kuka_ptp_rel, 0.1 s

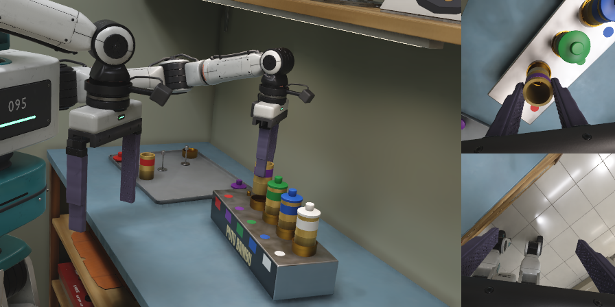R joints 149 19 -135 98 -36 73 -133, 424 -121 260, 0 0 -100, 0 -100 0, 128. L joints 94 60 -77 75 88 -107 16, 501 447 186, -1 0 -100, 2 -100 0, 43. Torso joints 379. Base. Camera 911 -870 637, -34 89 -29, 92 38 9

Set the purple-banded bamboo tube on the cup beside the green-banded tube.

L: PTP_REL {A1 0.00, A2 -0.05, A3 -0.01, A4 -0.04, A5 -0.01, A6 -0.01, A7 0.00}
L: GRIP(34.0)
